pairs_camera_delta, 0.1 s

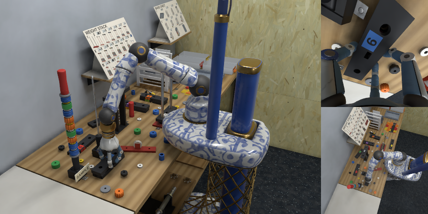R -237 263 1483, 0 89 46, 90 20 -38, 51, tips 0 -47 147, 17 17 145, -24 16 145. Base. Camera 955, 0 -89 -46

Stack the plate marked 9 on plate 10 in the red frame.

position x=+1 y=-5 z=-3 rotation rx=+0.1 ry=-0.2 rz=+0.3 grip=-15 thumb thumb_x=+0 thumb_y=+33 thumb_z=-9 index index_x=-3 index_y=-24 index_z=-7 middle middle_x=+2 middle_y=-20 middle_z=-5
